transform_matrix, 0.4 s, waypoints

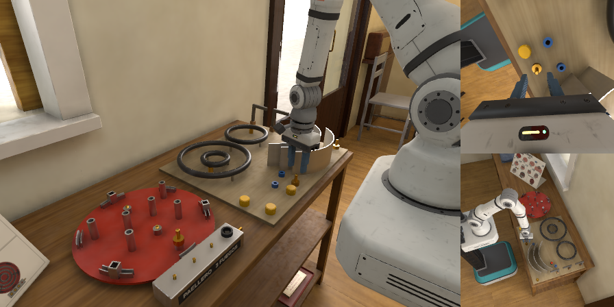R 393 -176 83, -1 0 -100, 95 -31 -1, 40. Base. Camera 96 593 535, 52 -72 -46, -81 -59 0
matrix: 0.310 0.951 -0.009 0.393 0.951 -0.310 0.001 -0.176 -0.002 -0.009 -1.000 0.083; gripper: 0.040
base: 0.000 0.000 0.000

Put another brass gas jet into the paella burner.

matrix: 0.310 0.951 -0.006 0.392 0.951 -0.310 0.001 -0.175 -0.001 -0.006 -1.000 0.026
